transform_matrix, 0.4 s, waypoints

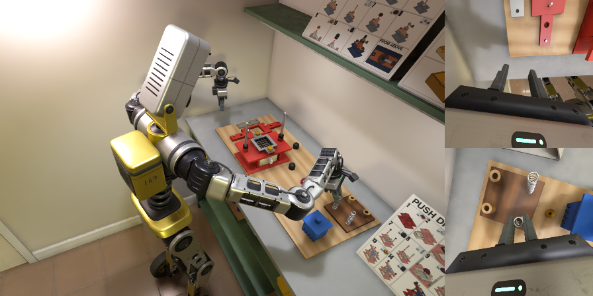R 549 -443 91, 11 -40 -91, -96 -28 0, 18. L 509 280 183, 0 0 -100, -50 -87 0, 42. Base. Camera -258 -700 987, 46 59 -66, 79 -62 0
right matrix: 0.255 -0.960 0.114 0.549 -0.872 -0.279 -0.402 -0.443 0.418 0.003 -0.908 0.091; gripper: 0.018
left matrix: 0.868 -0.497 -0.001 0.509 -0.497 -0.868 -0.005 0.280 0.002 0.005 -1.000 0.183; gripper: 0.042
base: 0.000 0.000 0.000

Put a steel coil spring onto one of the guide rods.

right matrix: 0.254 -0.960 0.114 0.549 -0.872 -0.279 -0.402 -0.437 0.418 0.003 -0.908 0.129; gripper: 0.000
